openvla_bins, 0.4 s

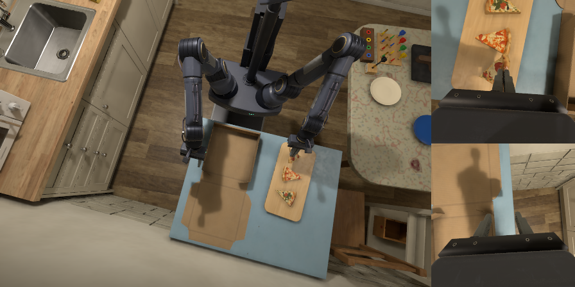R -111 95 987, -11 63 77, -97 -23 5, 53. L 403 56 1051, -9 63 78, -98 -20 4, 3. Base. Camera 1969, 0 -20 -98

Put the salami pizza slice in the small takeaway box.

128 128 128 128 128 128 123 90 114 81 128 131 151 10 128 128 128
